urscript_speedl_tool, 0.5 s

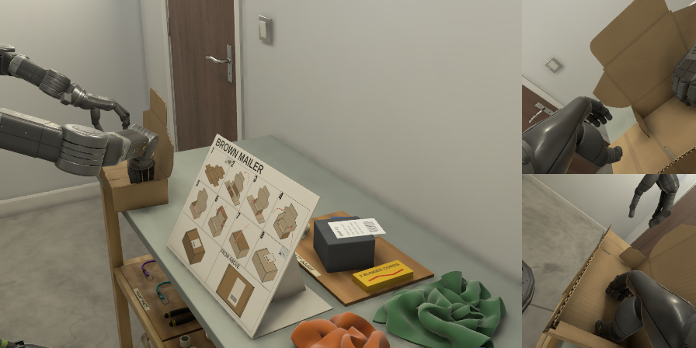R -359 734 1586, 0 100 0, -28 0 96, 51, tips 15 13 125, 21 79 125, 3 80 125, -12 80 122, -28 82 109. L -457 614 1787, 27 96 9, -91 28 -29, 51, tips 15 -14 125, 21 -79 125, 4 -79 125, -12 -80 122, -28 -82 109. Base. Camera 1571, 0 39 92, 100 1 0

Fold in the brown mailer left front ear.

speedl(in_tool([0.000, 0.000, 0.000, 0.00, 0.00, 0.00]), a=5) # right
rq_move(159) # right
set_thumb([0.000, 0.000, 0.000]) # right
set_index([0.000, 0.000, 0.000]) # right
set_middle([0.002, 0.000, 0.000]) # right
set_ring([0.000, 0.000, 0.000]) # right
set_little([0.000, 0.000, 0.000]) # right
speedl(in_tool([0.031, 0.124, 0.089, -0.22, 0.06, 0.16]), a=5) # left
rq_move(121) # left
set_thumb([0.000, 0.000, 0.000]) # left
set_index([0.000, 0.000, 0.000]) # left
set_middle([0.000, 0.000, 0.000]) # left
set_ring([0.000, 0.000, 0.000]) # left
set_little([0.000, 0.000, 0.000]) # left
set_base([0.000, 0.000, 0.000])
